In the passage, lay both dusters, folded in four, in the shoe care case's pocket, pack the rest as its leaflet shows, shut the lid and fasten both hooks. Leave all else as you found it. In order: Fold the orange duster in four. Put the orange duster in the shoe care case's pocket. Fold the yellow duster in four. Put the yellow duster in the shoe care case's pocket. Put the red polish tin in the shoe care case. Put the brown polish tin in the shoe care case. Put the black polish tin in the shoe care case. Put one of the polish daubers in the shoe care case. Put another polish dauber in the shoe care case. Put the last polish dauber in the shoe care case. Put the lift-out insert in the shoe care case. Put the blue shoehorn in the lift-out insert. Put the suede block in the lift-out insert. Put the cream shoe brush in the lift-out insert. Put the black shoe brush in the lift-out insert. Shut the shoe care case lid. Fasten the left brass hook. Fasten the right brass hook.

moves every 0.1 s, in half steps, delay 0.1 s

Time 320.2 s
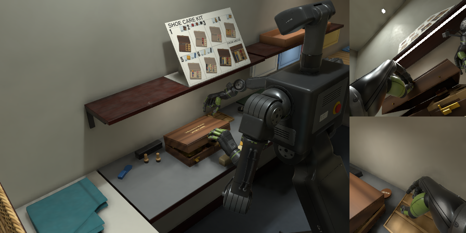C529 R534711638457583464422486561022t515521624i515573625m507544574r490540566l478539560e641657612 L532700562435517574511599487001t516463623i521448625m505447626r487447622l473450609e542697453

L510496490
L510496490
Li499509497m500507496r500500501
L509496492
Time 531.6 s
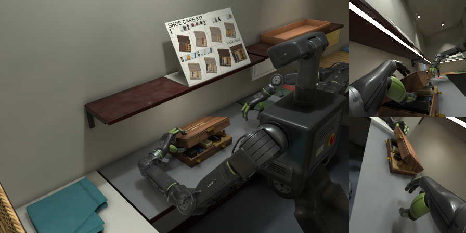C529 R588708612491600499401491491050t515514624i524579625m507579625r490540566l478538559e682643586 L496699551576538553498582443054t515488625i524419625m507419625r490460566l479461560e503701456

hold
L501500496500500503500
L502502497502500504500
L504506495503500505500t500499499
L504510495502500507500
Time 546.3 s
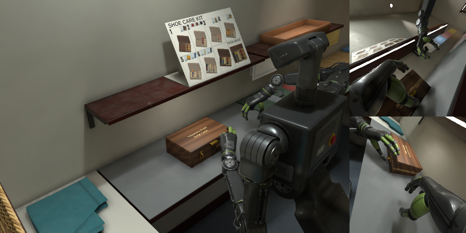C529 R588708612491600499401491491050t515514624i524579625m507579625r490540566l478538559e681643586 L550713571492544590476586456088t515505624i524402625m507402625r490460566l479461560e552721444

L489500507
L491498505
L493494502
L494492501
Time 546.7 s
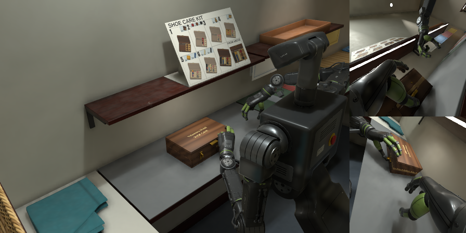C529 R588708612491600499401491491050t515514624i524579625m507579625r490540566l478538559e681643586 L548713573492544590477586456088t515505624i524402625m507402625r490460566l479461560e551721446

L496490499
L497490498
L497490498t499499501
L497490498
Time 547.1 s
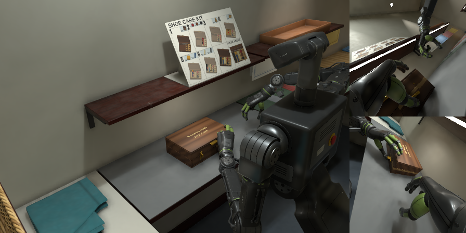C529 R588708612491600499401491491050t515514624i524579625m507579625r490540566l478538559e681643586 L547712573492544589477586456088t516505624i524402625m507402625r490460566l479461560e548721446

L498490499
L500488497t499498500
L501488498
L501490498
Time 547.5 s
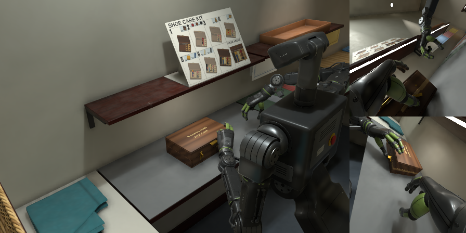C529 R588708612491600499401491491050t515514624i524579625m507579625r490540566l478538559e681643586 L547710573492544590476586456088t515505625i524402625m507402625r490460566l479461560e549721446

L498490499t499499500
L500490500
L502490501
L503490500
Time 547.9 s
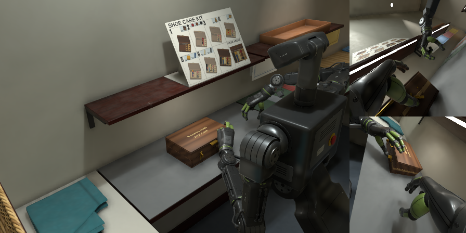C529 R588708612491600499401491491050t515514624i524579625m507579625r490540566l478538559e681643586 L547708573492544590476586456088t514505624i524402625m507402625r490460566l479461560e552721447

L503490500
L503490502
L503492502t501499500
L504492501e501500506
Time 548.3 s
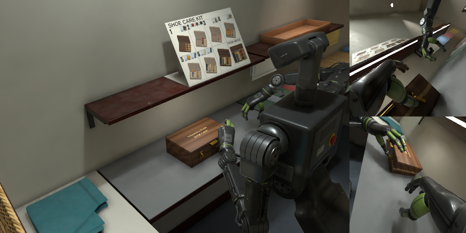C529 R588708612491600499401491491050t515514624i524579625m507579625r490540566l478538559e681643586 L548706574492544590476586456088t514505624i524402625m507402625r490460566l479461560e555721448

L506492502e496500505
L505492504t501499501e498500506
L503494502
L504494501t501498501
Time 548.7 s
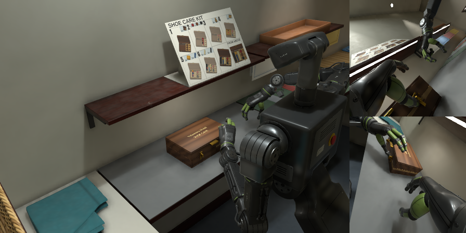C529 R588708612491600499401491491050t515514624i524579625m507579625r490540566l478538559e681643586 L549705575492544590476586456089t514506624i524402625m507402625r490460566l479461560e555721449

L504496501
Lt501498500
L500498500
hold
